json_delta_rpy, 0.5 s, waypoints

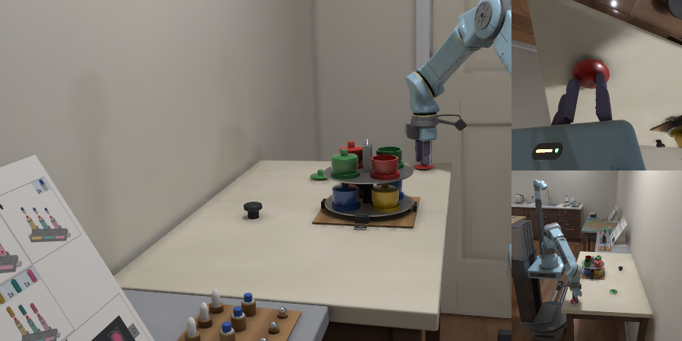R 365 -526 887, -1 0 -100, -50 87 1, 27. Base. Camera 265 1160 1287, 31 -92 -24, -95 -30 -6

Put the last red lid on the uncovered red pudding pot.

{"arm": {"position": {"x": 0.0, "y": -0.1, "z": -2.2}, "rotation": {"roll": -0.4, "pitch": 0.1, "yaw": -0.1}, "grip": 0.00}, "base": {"forward": 0.0, "left": 0.5, "turn_left": 0.0}}
